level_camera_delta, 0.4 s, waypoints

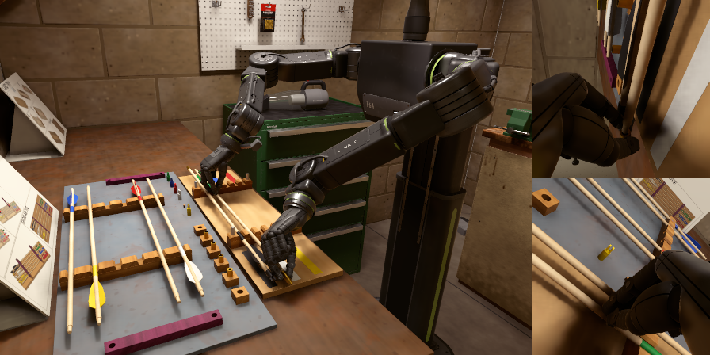R -130 397 927, 0 100 -1, -90 -1 -43, 0, tips 12 36 105, 21 41 105, 5 44 106, -8 34 52, -18 33 47. L 39 410 579, 20 74 -64, 89 13 43, 0, tips 14 -31 104, 13 -50 105, 6 -37 58, -8 -34 51, -18 -34 46. Base. Camera 445, 0 36 93, 100 -1 0

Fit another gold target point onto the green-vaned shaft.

R500517501501500499500t502509497i497494498m500496499r500500500l500500500 L498500505500500500500t500497499i500503500m500500500r500500500l500501500 B500500500
